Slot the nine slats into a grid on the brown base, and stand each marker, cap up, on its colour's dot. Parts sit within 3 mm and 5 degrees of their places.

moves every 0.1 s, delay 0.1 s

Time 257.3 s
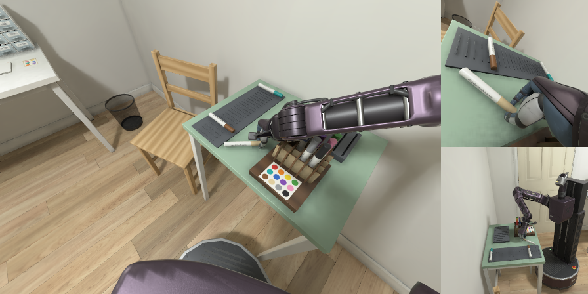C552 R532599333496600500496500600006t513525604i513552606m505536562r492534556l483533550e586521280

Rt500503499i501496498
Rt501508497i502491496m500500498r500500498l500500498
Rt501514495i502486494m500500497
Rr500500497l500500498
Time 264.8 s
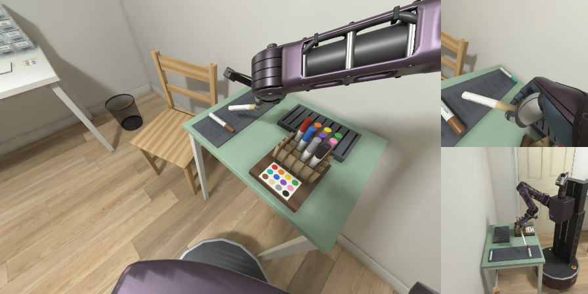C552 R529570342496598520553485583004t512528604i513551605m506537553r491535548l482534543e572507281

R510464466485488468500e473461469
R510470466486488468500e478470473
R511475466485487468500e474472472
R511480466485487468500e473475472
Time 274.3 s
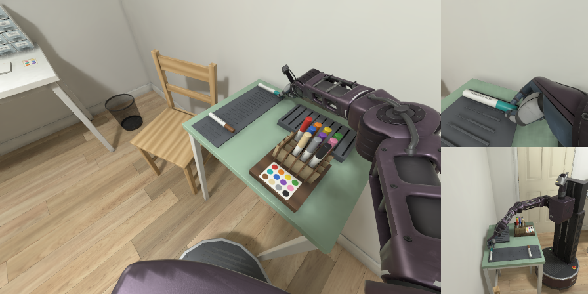C552 R564598397459581543573500569003t513529604i513552605m505537560r492534554l482533548e573550296

Rr500500498
Rm500500497r500500498l500500498
hold
R499492498500499499500m500500498r500500498l500500498
R498480497500499498500
R494467487497497493500m500500498r500501498l500501498e509468492
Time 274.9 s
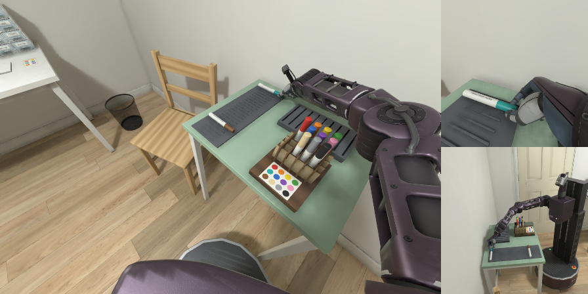C552 R564598397460581542572500569003t513529605i513552605m505537556r492533550l482533545e573550296

R489461470493493484500e514451486
R484462454489490475500e513441481
R481464445487488470500t502514495m500501499r500501499l500501499
R480466443485488469500e504451479
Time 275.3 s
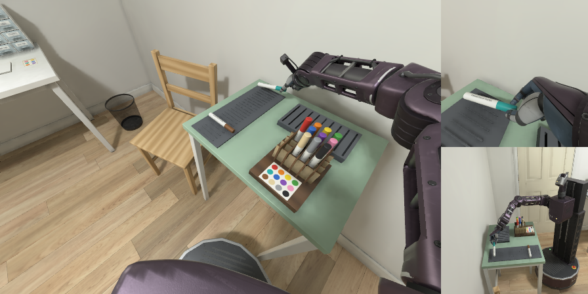C552 R561585388472590534566493574003t512529604i513552605m505537554r492534549l482534544e577534291

R480467443485487469500e500458481
R479467443485487468500
R478467442485487468500m500500499r499501499
R478468442485487468500e476453480
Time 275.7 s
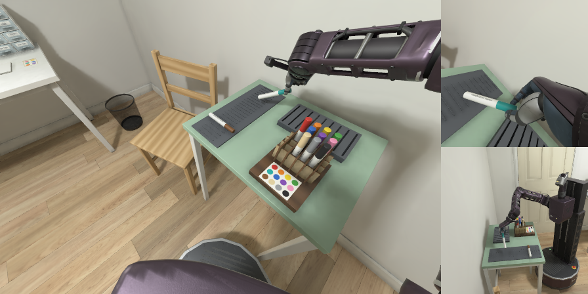C552 R555573367506598516548483586003t513529604i513552605m505538553r492535548l482535543e578517284

R478468442485487468500e468450477
R480469442485488468500e464452474
R479469442485488468500e457453470
R480471443485488469500e455457467
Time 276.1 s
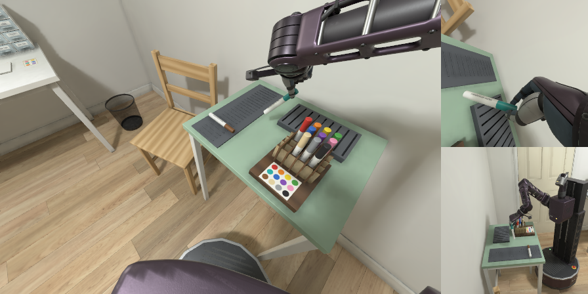C552 R549561345544590504526483595003t513529604i513552605m505538552r491536547l482535543e568499275

R482472443485488469500e451459461
R492481451487490474500e464471466
R507494467491494483500e484484477
R514504484495497492500
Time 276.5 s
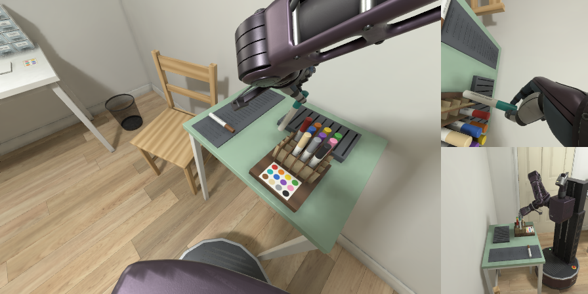C552 R545551325574567500506493600003t513529604i513552605m505538552r491536547l482535543e552484262

R511505495
R503502499499500499500
hold
hold
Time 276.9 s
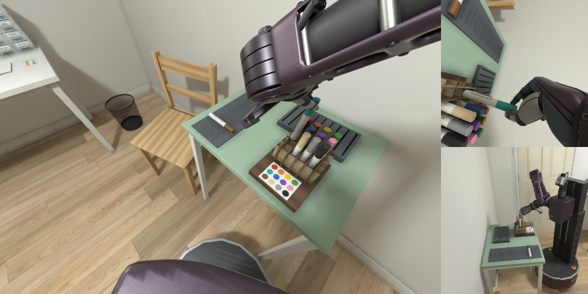C552 R549552320579562499503497600003t513529604i513552605m505538552r491536547l482535543e552483260

R500500500499500499500
R501500499499500498500
R501502499499500498500
R500504499
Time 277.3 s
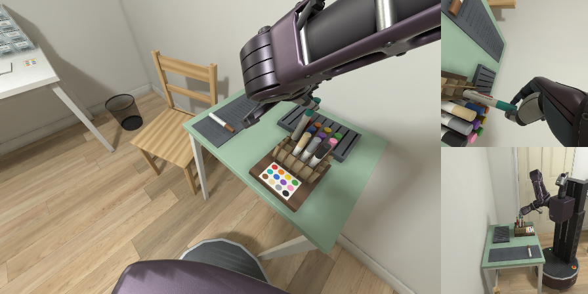C552 R549552320580561498503498600003t513529604i513552605m505538552r491536547l482535543e552483260

R499506500
R499506500
R499506500
R499506500
